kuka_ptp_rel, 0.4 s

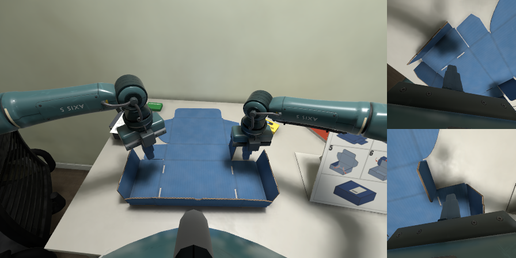R joints 81 37 -98 93 -100 79 -121, 478 -176 54, 0 -6 -100, -1 -100 6, 0. L joints 83 38 -91 104 -95 86 -79, 435 130 115, -3 -3 -100, 57 -82 1, 0. Torso joints 381. Base. Head 0 44. Camera 111 0 533, 72 0 -70, 0 -100 0

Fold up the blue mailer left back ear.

R: PTP_REL {A1 -2.50, A2 -0.06, A3 -1.43, A4 0.47, A5 -2.81, A6 -2.19, A7 1.53}
R: GRIP(0.2)
L: PTP_REL {A1 -1.79, A2 -0.94, A3 -1.10, A4 -18.04, A5 -0.23, A6 -1.88, A7 -43.49}
